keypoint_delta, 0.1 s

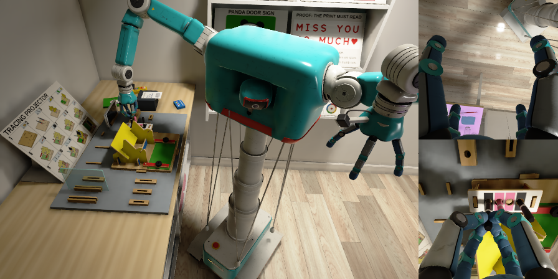R -365 708 1043, 0 100 -3, 66 -2 -75, 5, tips 0 -10 122, 9 0 123, 0 9 123, -9 0 123. L 361 398 433, 0 100 0, -78 0 62, 126, tips 0 73 123, 73 0 123, 0 -73 123, -73 0 123. Base. Camera 862, 1 63 77, 100 -2 0

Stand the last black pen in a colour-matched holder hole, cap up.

R500506500503500497496500504t500510494i484500490m500483490r516500490 L500500500 B500500500
